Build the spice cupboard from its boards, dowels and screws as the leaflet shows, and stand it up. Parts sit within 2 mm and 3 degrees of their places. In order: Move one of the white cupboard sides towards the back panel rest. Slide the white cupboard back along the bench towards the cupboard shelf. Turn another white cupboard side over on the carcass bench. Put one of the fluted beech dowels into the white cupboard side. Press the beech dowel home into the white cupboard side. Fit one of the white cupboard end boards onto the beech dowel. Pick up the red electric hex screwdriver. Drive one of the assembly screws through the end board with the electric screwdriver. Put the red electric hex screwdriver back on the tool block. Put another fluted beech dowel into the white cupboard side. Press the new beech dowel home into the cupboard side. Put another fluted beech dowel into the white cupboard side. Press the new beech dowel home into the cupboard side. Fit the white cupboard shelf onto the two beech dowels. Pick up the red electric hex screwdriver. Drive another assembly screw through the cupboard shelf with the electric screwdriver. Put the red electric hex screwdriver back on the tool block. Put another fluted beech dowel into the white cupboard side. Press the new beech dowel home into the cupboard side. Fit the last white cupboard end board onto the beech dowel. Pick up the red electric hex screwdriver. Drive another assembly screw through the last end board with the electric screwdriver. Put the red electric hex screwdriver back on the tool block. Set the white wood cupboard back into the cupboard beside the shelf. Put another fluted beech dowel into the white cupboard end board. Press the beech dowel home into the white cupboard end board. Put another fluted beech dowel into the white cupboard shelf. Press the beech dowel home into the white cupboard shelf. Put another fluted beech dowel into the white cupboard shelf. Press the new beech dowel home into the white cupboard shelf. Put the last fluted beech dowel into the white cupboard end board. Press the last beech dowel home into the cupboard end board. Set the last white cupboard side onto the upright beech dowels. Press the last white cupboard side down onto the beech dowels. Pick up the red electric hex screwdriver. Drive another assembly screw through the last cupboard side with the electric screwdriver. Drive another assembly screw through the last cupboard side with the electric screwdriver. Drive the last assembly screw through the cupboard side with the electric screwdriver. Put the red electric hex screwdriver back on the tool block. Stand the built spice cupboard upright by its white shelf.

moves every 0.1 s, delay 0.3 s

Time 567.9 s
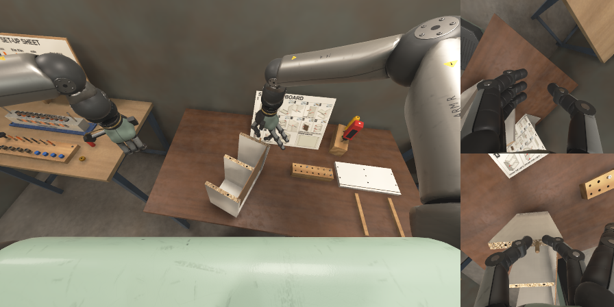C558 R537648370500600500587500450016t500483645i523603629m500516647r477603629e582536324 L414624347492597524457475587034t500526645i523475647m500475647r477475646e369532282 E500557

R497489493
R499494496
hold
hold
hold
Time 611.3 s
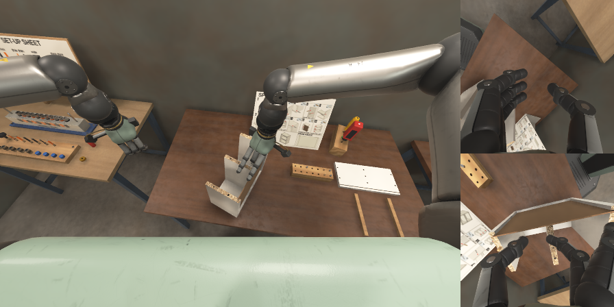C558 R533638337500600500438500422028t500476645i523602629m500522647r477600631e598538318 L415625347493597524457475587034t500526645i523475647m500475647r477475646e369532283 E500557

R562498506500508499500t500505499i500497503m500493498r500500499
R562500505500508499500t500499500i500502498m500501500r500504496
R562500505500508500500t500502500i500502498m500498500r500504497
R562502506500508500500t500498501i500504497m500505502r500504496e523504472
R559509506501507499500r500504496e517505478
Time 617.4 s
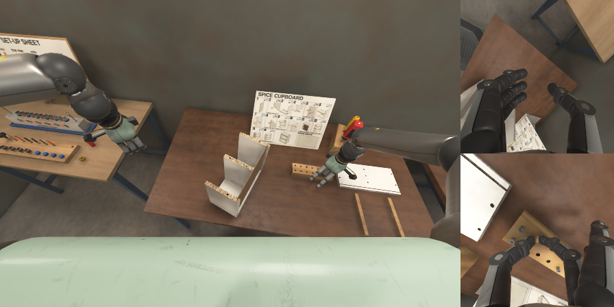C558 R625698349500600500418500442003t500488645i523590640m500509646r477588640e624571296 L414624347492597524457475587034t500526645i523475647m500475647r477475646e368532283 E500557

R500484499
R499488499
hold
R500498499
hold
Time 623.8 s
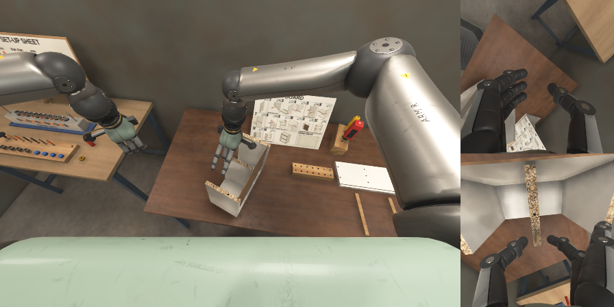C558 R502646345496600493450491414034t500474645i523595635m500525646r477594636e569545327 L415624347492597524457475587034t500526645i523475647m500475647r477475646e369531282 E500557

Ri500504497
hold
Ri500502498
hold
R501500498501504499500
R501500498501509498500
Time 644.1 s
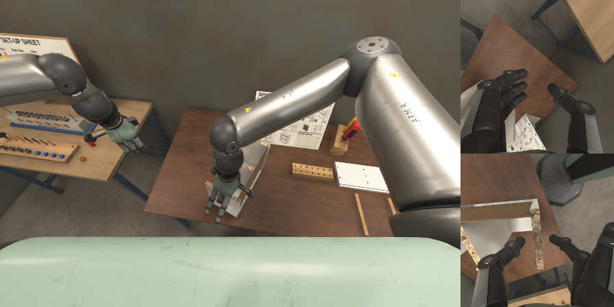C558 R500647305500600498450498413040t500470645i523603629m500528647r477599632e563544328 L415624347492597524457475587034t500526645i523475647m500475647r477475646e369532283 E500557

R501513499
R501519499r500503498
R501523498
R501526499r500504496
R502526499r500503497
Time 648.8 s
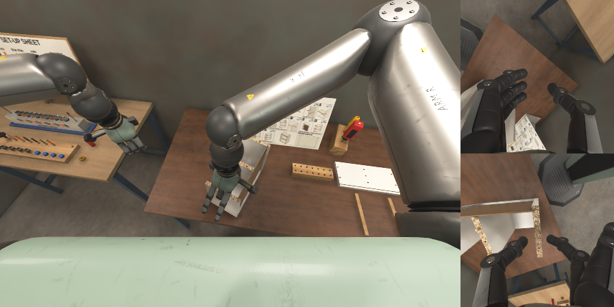C558 R500636305501600500450500413030t500475645i523603629m500523647r477602629e562532326 L415624347492597524457475587034t500526645i523475647m500475647r477475646e369532283 E500557

Rt500503499i500499500m500496499r500499501
Rt500503499i500499501m500496499r500497502
Rt500491503i500502499m500508503r500499501
R501499498t500463504i500505495m500529505r500504496
Rt500433493i500505495m500569495r500501498
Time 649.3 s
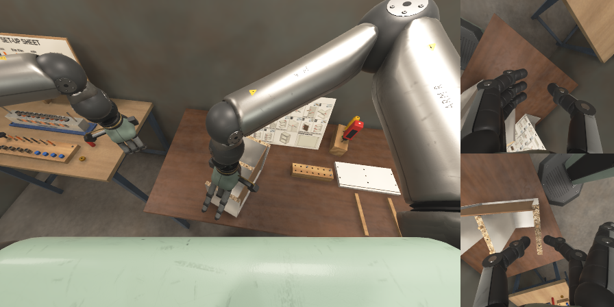C558 R500634305501600499450500413020t500480644i523599632m500517646r477601631e563530325 L415624347492597524457475587034t500526645i523475647m500475647r477475646e369532283 E500557

Rt500429480i500501498m500572484r500502497
Ri500500499m500552482
Rt500471483i500500499m500525486r500502498
Rt500485490i500500499m500514490r500502498
Rt500491493i500506494
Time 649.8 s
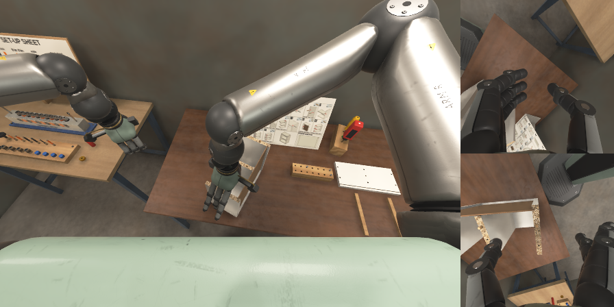C558 R500634305501600499450500413126t500420640i523599632m500582642r477597634e562530326 L415624348492597524457475587034t500526645i523475647m500475647r477475646e369532283 E500557

Rr500507494
Rt500495495i500507493r500508493 B502497498
Rt500498498r500507493 B507488493
Ri500505495r500505495 B514475486
B520462479
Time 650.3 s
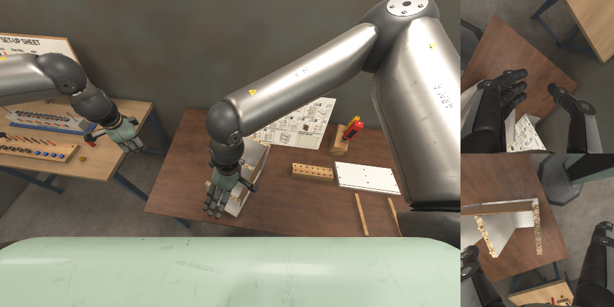C557 R500634305501600499450500413126t500399626i523597634m500602629r477596635e562530326 L415624348492597524457475587034t500526645i523475647m500475647r477475646e369532283 E500557

B524453474
B527448471
B527449471
B525453473
B520461478
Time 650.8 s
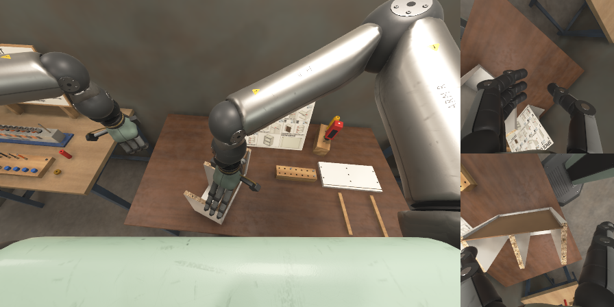C557 R502634306501600499450500414126t500398625i523598633m500602629r477598633e561530325 L416624348493597524457475587034t500526645i523475647m500475647r477475646e368531281 E500557

B515472484
B508485491
hold
hold
hold
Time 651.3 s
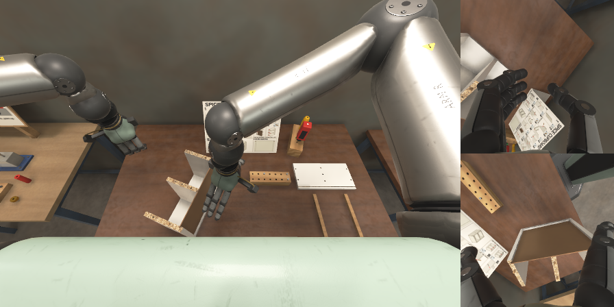C558 R499634304500600499450500413126t500398625i523598633m500602629r477598633e559530324 L414624347492597524457475587034t500526645i523475647m500475647r477475646e366532280 E500557

hold
hold
hold
hold
hold
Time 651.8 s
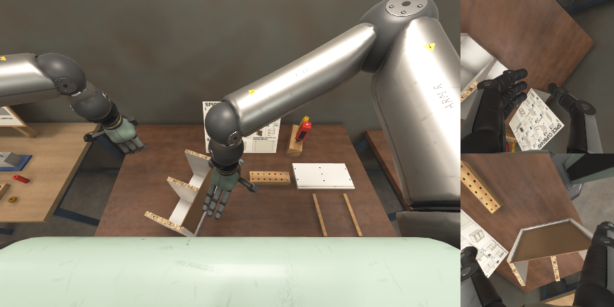C557 R500634305501600500450500413126t500398625i523598633m500602629r477598633e563530326 L415624348493597525457475587034t500526645i523475647m500475647r477475646e370532283 E500557

hold
hold
R511504503500506500500t500504503i500500498m500496502r500500498
R523509507500512500500t500507506i500496500m500492504r500496500
R535515512500520500500t500510509i500492503m500489507r500492503
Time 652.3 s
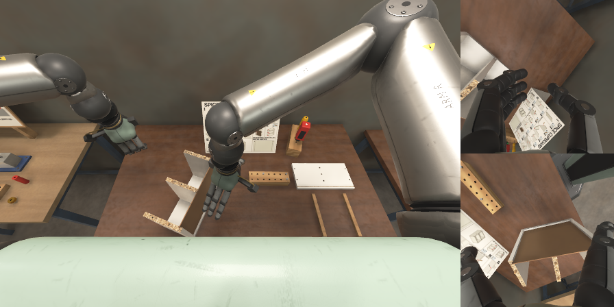C558 R500634305501600499450500413126t500398625i523598633m500602629r477598633e562530326 L414624347492597524457475587034t500526645i523475647m500475647r477475646e369532283 E500557

R545520516501526500500t500500501i500504496m500501499r500504496
R551523517501530501500t500504503i500501499m500498501r500501499
R553524518501532501500t500501501i500498501m500497502r500498501e554517487
R554524519501533500500t500506504m500495503e553516483
R555524520500533500500i500495503m500495503r500495503e549514480
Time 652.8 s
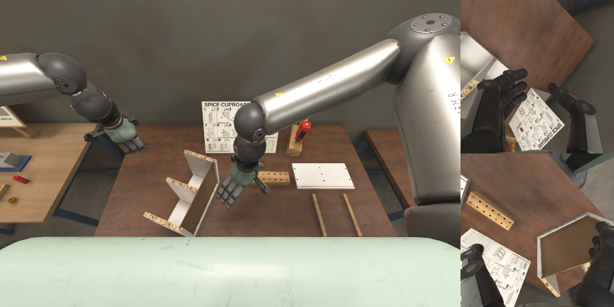C558 R516642311501600500424500435126t500403631i523595633m500595633r477595633e577536325 L415624347492597524457475587034t500526645i523475647m500475647r477475646e369532283 E500557

R555525520500533500500t500501501i500500499m500500499r500500499
R555525520501533500500t500503503i500498501m500498501r500498501
R556526519501534500500t500501501i500498502m500499501r500498502
R555524519501533500500t500501501i500499501m500500501r500499501
R554524519501532500500t500504502i500497502m500498502r500497502
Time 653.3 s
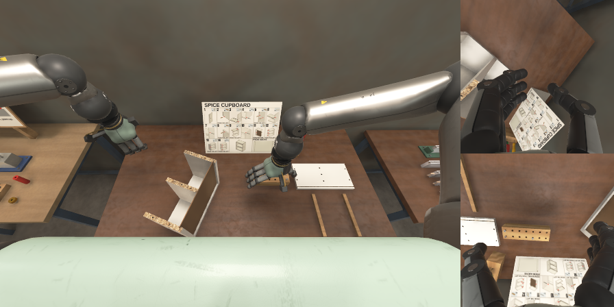C557 R545656323500600500400500493126t500407633i523591635m500590636r477591635e605545316 L414625347493597524457475587034t500526645i523475647m500475647r477475646e369532283 E500557

R554524519501532500500t500501500i500499500m500501500r500499500e523511478
R554524520501533501500i500499501m500499501r500499501e518509481
R553523520501533501500t500499500
R554524519501533500500m500499500
R555525519501533500500
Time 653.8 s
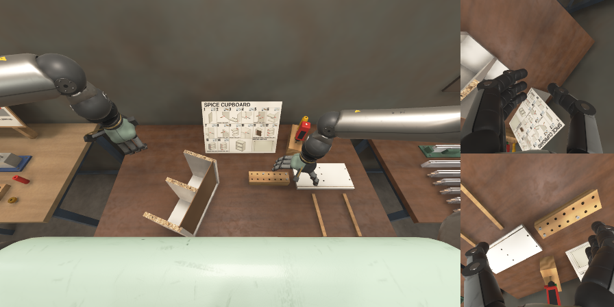C557 R575670334500600500416500554126t500410635i523589637m500590637r477589637e623553301 L414624347492597524457475587034t500526645i523475647m500475647r477475646e368531283 E500557

R554524519501533501500
R552523519501532501500e498514499
R547521517501529500500e494513503
R540518515501525500500
R530514510501519500500
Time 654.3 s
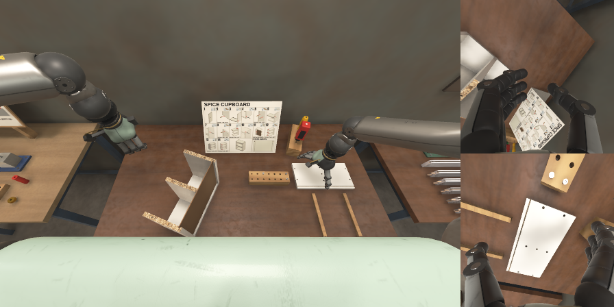C558 R604683345500600501464499593126t500409635i523589637m500589637r477589637e628560294 L414624347492597524457475587034t500526645i523475647m500475647r477475646e368532283 E500557

R518508506501511500500
R508502503501505500500
hold
R500499498
hold
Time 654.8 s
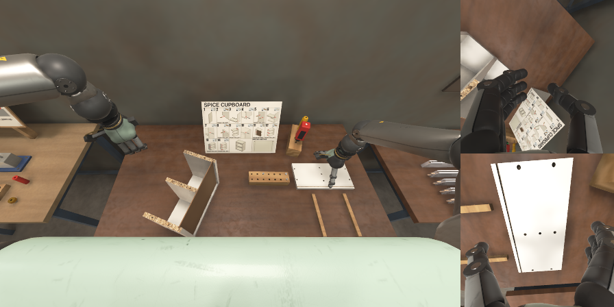C558 R621692352500600502499498600126t500409635i523589637m500589637r477589637e625567295 L414624347492597524457475587034t500526645i523475647m500475647r477475646e368532282 E500557

R500499499
hold
hold
R499498499
hold
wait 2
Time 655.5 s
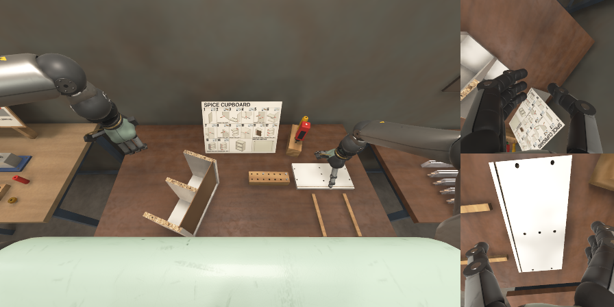C558 R621692352500600502499498600126t500409635i523589637m500589637r477589637e626568295 L414624347492597524457475587034t500526645i523475647m500475647r477475646e368532283 E500557

R500509499
R500519499500501500500
R500528498
R501532498499500499500
R501527498
R500520499500500500500
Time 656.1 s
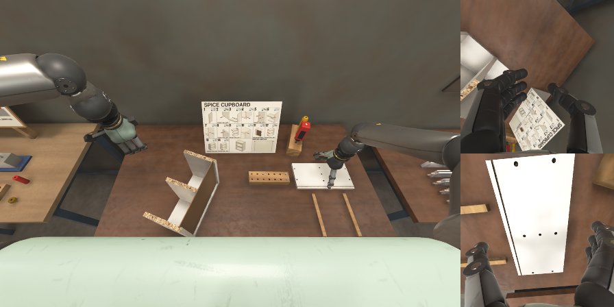C557 R621696352500600502500498600126t500409635i523589637m500589637r477589637e624570296 L414624347492597524457475587034t500526645i523475647m500475647r477475646e368532283 E500557

R499515499
R500512498
R500506499
R500501499
hold
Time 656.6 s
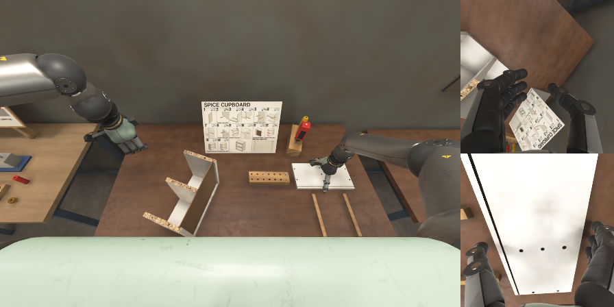C558 R621710351500600500500500600126t500409635i523589637m500589637r477589637e615582300 L414624347492597524457475587034t500526645i523475647m500475647r477475646e368532282 E500557

hold
Rt500503502i500498502m500499501r500498502
Rt500506504i500494504m500496503r500494504
Rt500509506i500491506m500492506r500491506
Rt500511507i500489507m500489507r500489507
Rt500512507i500488506m500488507r500488506
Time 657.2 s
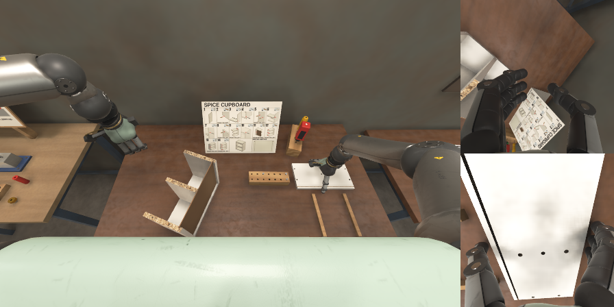C558 R621711351500600501500499600126t500410636i523588638m500588637r477588638e615583300 L414624347492597524457475587034t500526645i523475647m500475647r477475646e368532283 E500557

Rt500501501i500498501m500499501r500498501
Rt500517507i500491503m500493503r500491503
Rt500536510i500482506m500484505r500482506
Rt500551510i500473508m500475507r500473508
Rm500475508
Ri500472508m500474508r500472508
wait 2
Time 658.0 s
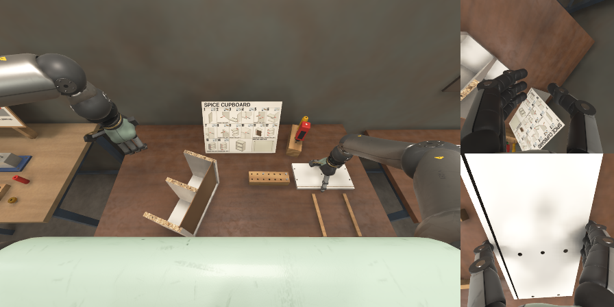C558 R622711352500600501500499600126t500419641i523581642m500581642r477581642e615582300 L414624347492597524457475587034t500526645i523475647m500475647r477475646e368532283 E500557

Rt500537510i500479507m500481507r500479507
Rt500512505i500493503m500494503r500493503
Rt500500499i500501500m500501500r500501500
Ri500501500r500501500
Rt500499500i500500499m500500499r500500499
Rt500499500i500500499m500500499r500500499
Rt500498499i500502498m500502498r500502498
Rt500495496i500505496m500506496r500505496
Rr500505497
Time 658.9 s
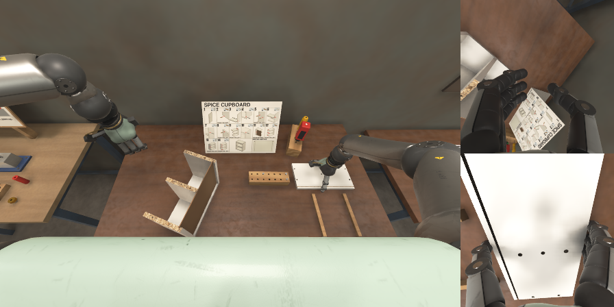C558 R621711352500600501500499600126t500416640i523583641m500584641r477584641e615583300 L414624347492597524457475587034t500526645i523475647m500475647r477475646e368532283 E500557

Rt500497498i500502499m500503498r500503499
Ri500500501m500501500r500500501
Rt500501501i500499502m500498502r500498502
hold
R500498499
